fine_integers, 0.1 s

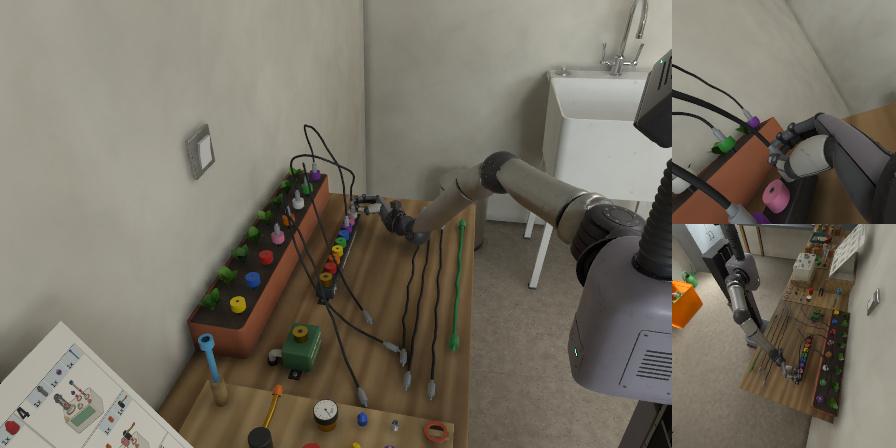R 598 -536 69, 100 8 -4, 8 -99 6, 6, tips 13 31 104, 21 49 105, 5 51 105, -8 36 47. Base. Camera 325 628 808, 23 -80 -56, -97 -24 -5
59777,-53640,6898,-22497,-1656,-21693,601,1330,3097,10379,2085,4864,10544,475,5052,10524,-823,3581,4717,0,0,0

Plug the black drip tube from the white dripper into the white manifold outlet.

59779,-53321,5395,-22623,-1615,-21442,0,1464,4954,9601,1812,3816,10138,515,4015,10088,-819,3506,4790,-2,-2,1
